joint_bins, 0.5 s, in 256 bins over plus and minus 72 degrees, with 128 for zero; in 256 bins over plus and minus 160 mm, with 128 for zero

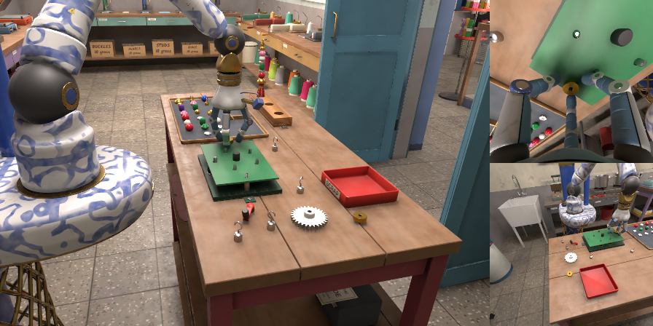R joints -61 35 -44 113 35 46 168, 438 186 909, 0 1 -100, -99 -15 0, 38, tips 0 -27 146, 23 13 146, -24 14 146. Torso joints 545. Base. Camera 219 -740 1300, 25 87 -44, 96 -27 2

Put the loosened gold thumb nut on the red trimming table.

124 131 122 128 134 130 123 43 128 136 128 124 125 128 134 125 128 128 128 128 128
